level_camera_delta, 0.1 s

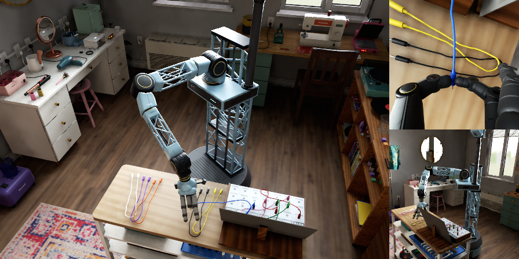R -13 1359 1028, 21 96 -16, -7 -14 -99, 4, tips 0 -16 158, 30 103 173, 0 11 160, -30 105 172. Base. Camera 1410, 0 63 77, 100 0 0

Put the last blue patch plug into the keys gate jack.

R500496499500500500496t500509495i500495502m500487492r500499500
